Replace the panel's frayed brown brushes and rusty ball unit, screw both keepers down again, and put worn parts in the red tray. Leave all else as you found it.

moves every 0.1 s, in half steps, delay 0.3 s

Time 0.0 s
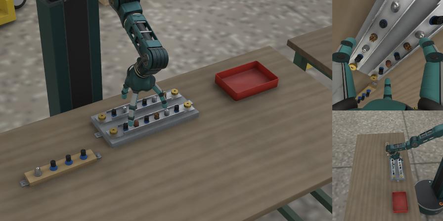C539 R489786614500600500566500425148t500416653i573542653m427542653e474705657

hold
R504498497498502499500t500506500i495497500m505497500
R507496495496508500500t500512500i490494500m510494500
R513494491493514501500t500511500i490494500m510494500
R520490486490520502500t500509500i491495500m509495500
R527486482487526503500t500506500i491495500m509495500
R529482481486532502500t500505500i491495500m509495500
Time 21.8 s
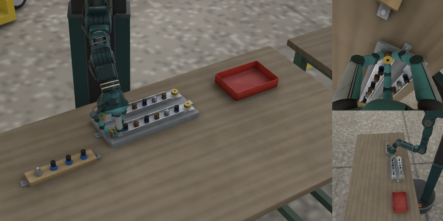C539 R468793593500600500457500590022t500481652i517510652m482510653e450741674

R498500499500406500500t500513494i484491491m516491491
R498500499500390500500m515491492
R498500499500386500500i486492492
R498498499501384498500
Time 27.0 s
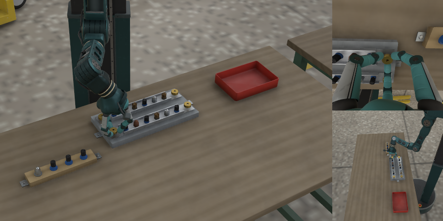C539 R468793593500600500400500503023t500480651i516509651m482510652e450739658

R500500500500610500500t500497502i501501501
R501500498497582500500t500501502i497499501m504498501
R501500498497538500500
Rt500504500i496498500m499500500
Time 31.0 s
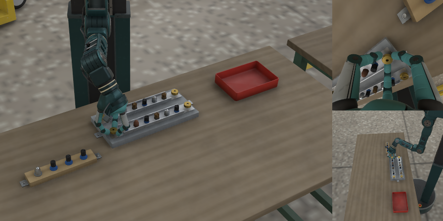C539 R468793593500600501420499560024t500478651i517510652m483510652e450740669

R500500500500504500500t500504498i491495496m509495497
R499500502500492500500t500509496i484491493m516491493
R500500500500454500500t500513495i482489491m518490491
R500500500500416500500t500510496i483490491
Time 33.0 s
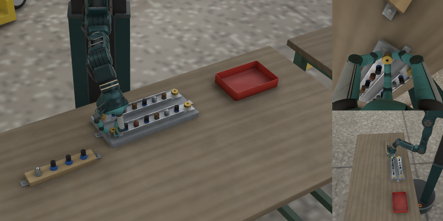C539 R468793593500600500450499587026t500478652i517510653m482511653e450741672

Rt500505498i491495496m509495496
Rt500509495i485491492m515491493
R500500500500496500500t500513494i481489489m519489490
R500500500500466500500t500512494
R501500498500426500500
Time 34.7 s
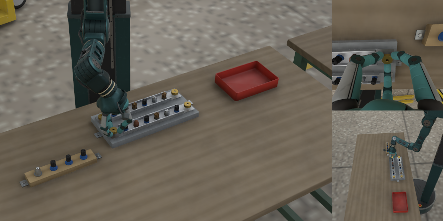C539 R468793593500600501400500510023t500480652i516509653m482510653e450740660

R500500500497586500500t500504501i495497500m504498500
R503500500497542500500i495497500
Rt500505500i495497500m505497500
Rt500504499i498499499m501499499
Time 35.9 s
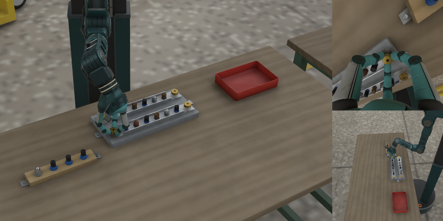C539 R468793593499600500418500557019t500482652i515508652m484509652e450740667

R498500499500506500500t500499500i501500500m499500500
R497500500500564500500t500498500i501501500m499501500
R499500502502602501500t500498499i502501499m499501499
R499500502500614500500t500498499i502501499m498501499
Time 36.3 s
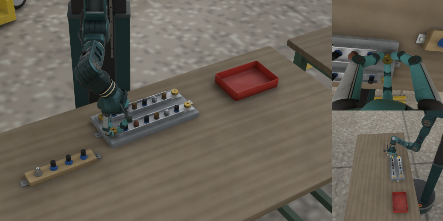C539 R468793593500600500401500487020t500482652i515509652m483510652e450739657

R500500500500614500500t500497500i503502500m497502500
R502500501499612502500m498501500
R503498500497594500500i497498501m503498501
R503498500497554500500
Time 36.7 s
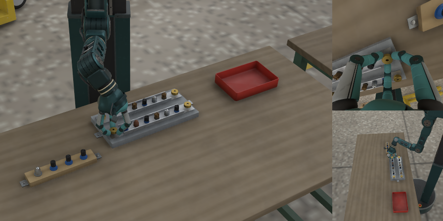C539 R468793593500600501411499546024t500479652i517510652m482511652e450740666

hold
R500502500500502500500t500501500i499499499m502499499
R500502500500484500500t500505499i494496497m506496497
R500502500500444500500t500509496i488493493m512493493
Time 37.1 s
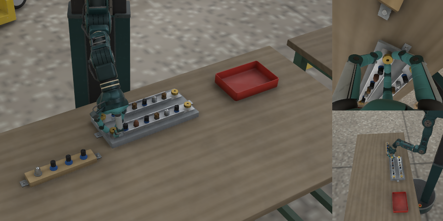C539 R468793593500600500456500590026t500477652i517510653m482511653e450741674

R500500500501410498500t500512494i483490490m517490490
R500500497501392498500t500510495i484491491m515491492
R503498497500386500500
R501498498498384499500
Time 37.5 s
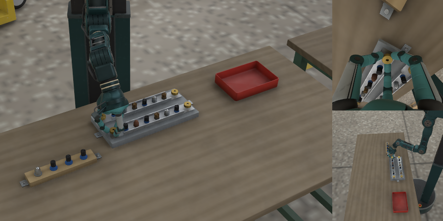C539 R468793593499600500442499582020t500481652i515509652m484509652e450741673

R501498498500394497500t500506497i489494494m510494495
R501498498501434498500t500502500i497498499m503498499
R501498498502486501500t500499500i501500500m499500500
R503498500502546501500t500499500i501501500m499501500
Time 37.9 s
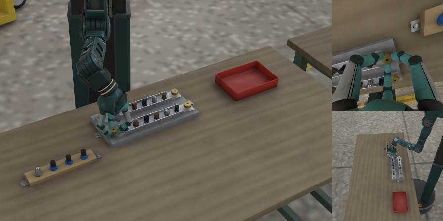C539 R468793593499600500401499516018t500481651i514508652m485509651e450740662

R502500501500592500500t500498499i502501499m499501499
R500500503500612500500i501501500
R500500500500616500500t500499500
R500500500499612502500
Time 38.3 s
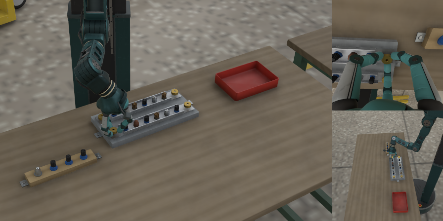C539 R468793593500600500400500501022t500480651i516509652m483510652e450739659

R500500500499602502500t500499502i501501501m500500501
R501500498497566500500t500504501m498501501
Rt500499501i499499500m500500501
Rt500504498i492495496m507496497
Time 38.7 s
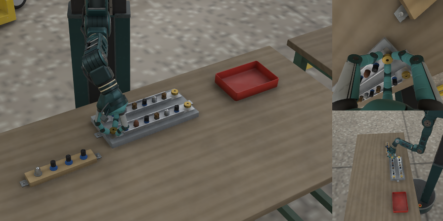C539 R468793593500600501425499566025t500478651i517510652m482510651e450741671

R499500502500494500500t500508496i485492493m514492494
R499500502500456500500t500512495i483490491m517490491
R500500500502416501500
R500500500500392500500t500509496
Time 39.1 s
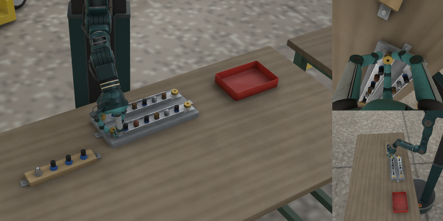C539 R468793593500600500456500590023t500479652i516509652m482510652e450741674

R500498500501386498500
R500498500501384498500
R498500499500388500500t500507497i487493494m512493494
R500498500500426500500t500503499i495497498m505497498
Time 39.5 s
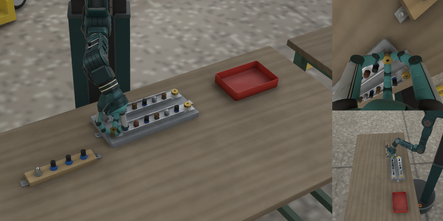C539 R468793593499600500418499557019t500482651i514508651m484509651e450740669

R498498499501476498500t500499500i501500500m499500500
R497500500500538500500t500499500i501501500
R497500500500586500500t500498500i501501500m499501500
R499500502500610500500i502501500
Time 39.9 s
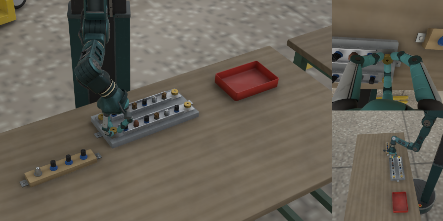C539 R468793593500600500400500492019t500482651i514508652m484509652e450739657

R502500501500616500500
R502500501499614502500
R501500498499608502500t500497501i499500500m501500500
R501498498498574499500i497498500m504498500
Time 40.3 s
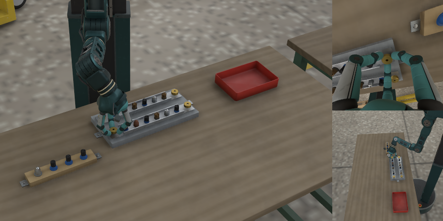C539 R468793593500600501407500537024t500479651i516510652m482510652e450740665

R501498498498534499500
Rt500501500i499499499m502499499
Rt500506498i493496496m508496496
Rt500511496i487493493m514492492
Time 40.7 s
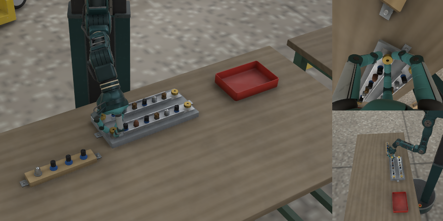C539 R468793593500600500454500589026t500477652i517510652m482510652e450741673

Rt500511495i485491492m516491491
R501500498500496500500i486492492
R501500498500466500500
R501498498500426500500
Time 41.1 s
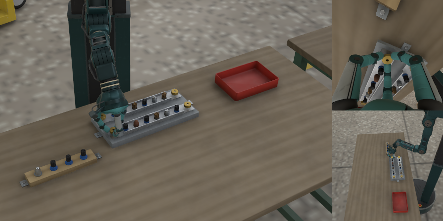C539 R468793593500600500457500590020t500481651i515509651m483510652e450741674

R501498498500398500500
R501500498501388498500
R501500498501386498500
R501498498500386500500m513493493
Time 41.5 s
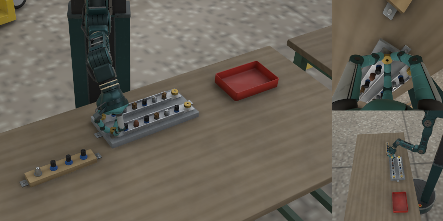C539 R468793593499600500436499577019t500482650i514508651m484509651e450741672

R501498498498412499500t500504499i494496497m506496497
R500498500501458498500t500499500i500500501m500500501
R500498500501518498500i501501500m499500500
R500500500502572501500t500498500i501501500m499501500
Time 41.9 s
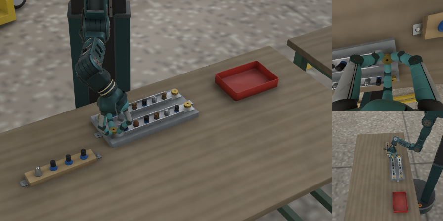C539 R468793593499600500400499506019t500482650i514508651m484509651e450739660

R500500503502604501500m500500499
R502500501499614502500
R500500500499614502500
R500500500499612502500t500502499i500500499
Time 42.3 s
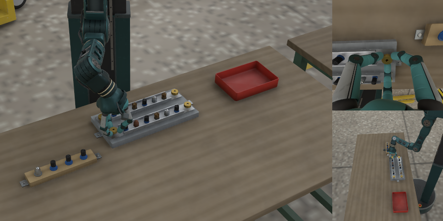C539 R468793593500600501401500511023t500480651i516509652m482510652e450739660

R500500500497588500500t500501502i501501501m499501501
R503500500497544500500
Rt500501501i502501501
R500500500t500505500
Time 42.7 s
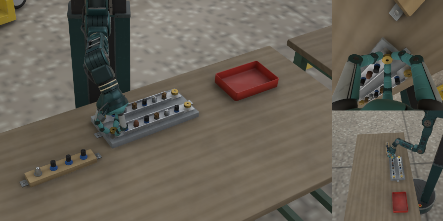C539 R468793593500600502440499580024t500479651i516509652m482510652e450741671

R499500502500476500500t500502499i497498499m504498499
R499500502500434500500t500506497i490494495m510494495
R499502502500402500500t500511494i485491492m515491492
R500500500501388498500
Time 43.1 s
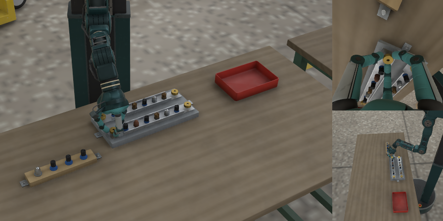C539 R468793593500600500456500590025t500481652i518510652m481511653e450741673

R498498499501384498500t500512495i486492493m514492493
R498498499501384498500
R498498499500406500500t500506497i492495496m508496496
R498498499500448500500t500501500i499500500m501500500
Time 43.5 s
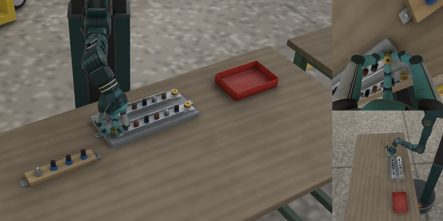C539 R468793593499600500413499549019t500482651i515509651m484509651e450740667

R498498499500504500500t500499500i501501500m499500500
R498500499500562500500t500498500i502501500m499501500
R497500500502600501500t500498499m499501499
R499500502500614500500i502501499
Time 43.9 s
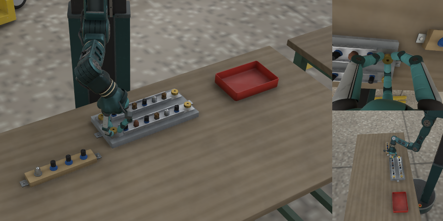C539 R468793593500600500401500487020t500482652i515509651m484510652e450739657

R502500501500614500500i501501500
R502500501500612500500
R501498498497594500500t500498501i499499501m501499501
R501500498497554500500i498499501
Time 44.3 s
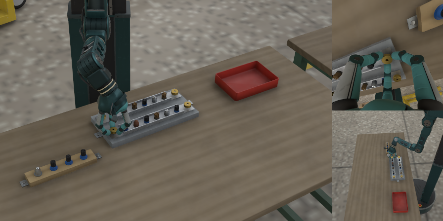C539 R468793593500600501411499546024t500479652i517510651m482510651e450740666

Rm502499501
Ri497498500m498501500
R500500500500482500500t500502499i498499499m502499499
R502500501500442500500t500507497i492495496m509495496
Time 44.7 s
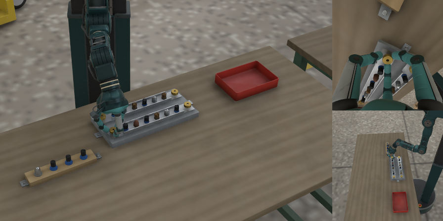C539 R468793593500600500455500590026t500478652i517510652m482511652e450741673

R500500500500406500500t500512495i486492492m515491493
R501500498500390500500t500511495i485491491m515491492
R501500498501386498500t500510496
R501500498501384498500i486492492
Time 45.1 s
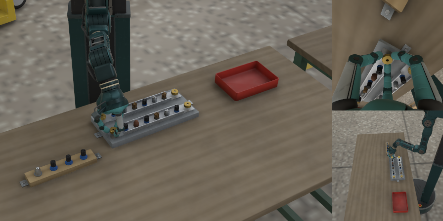C539 R468793593500600500441500581022t500479651i516509652m483510651e450741673

R501498498501398498500t500506498i491495496m509495496
R500498500500440500500t500501499i498499499m502499499
R500498500500494500500t500499500i501500500m499500500
R500500500500554500500t500498500i501501500
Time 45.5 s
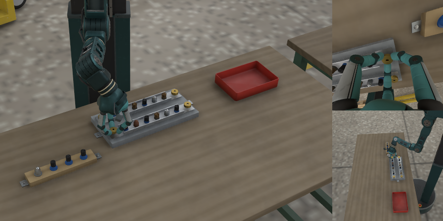C539 R468793593500600500401500513019t500482651i515509651m485509651e450740661

R500500500500596500500i501501500m499500500
R499500502500614500500
R502500501499616502500
R502500501499612502500t500501500m501500499
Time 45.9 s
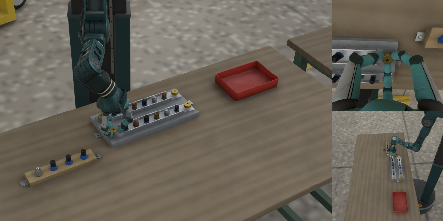C539 R468793593500600500400500503022t500480651i516509652m483510652e450739659

R501500498499600502500t500500502i499499501m502499501
R501500498498560499500t500502502i501501501m503499501
R501498498498522499500t500503501m498501501
R500500500t500506500
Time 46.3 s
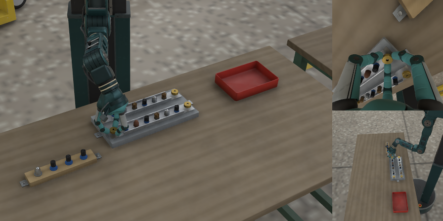C539 R468793593500600501434499575024t500479651i517510652m483510652e450741671

R500500500500490500500t500503498i495497498m506497497
R499502502502452501500t500506496i489494495m512493495
R499502502502414501500t500504497i491495496m510494496
R500500500500392500500t500506497
